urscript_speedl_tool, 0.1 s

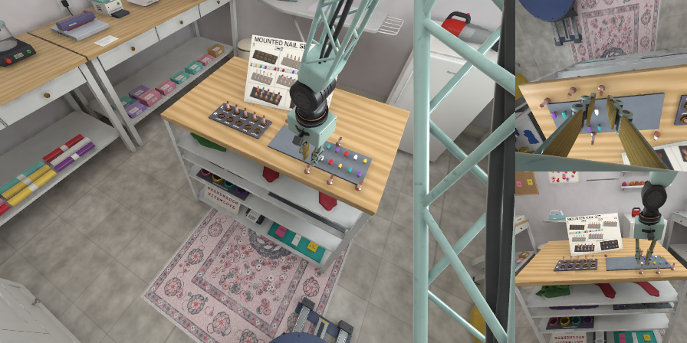R 194 681 579, 17 97 17, -70 0 72, 30. Camera 777, 0 80 60, 100 0 0

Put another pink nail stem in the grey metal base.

speedl(in_tool([0.024, -0.003, 0.107, 0.00, 0.00, 0.00]), a=5)
rq_move(212)
